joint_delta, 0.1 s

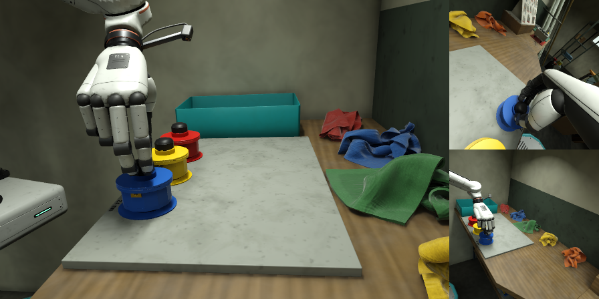R joints -24 0 115 -63 82 81, 530 64 903, 1 1 -100, 43 -90 0, 32, tips 22 38 177, 34 91 178, 9 92 178, -14 57 87, -29 56 78. Torso joints 355. Base. Camera 898 -397 1095, -40 87 -30, 92 40 -5

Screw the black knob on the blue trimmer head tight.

R503605377479720592485t501515496i499495499m499492497r499501496l500501497
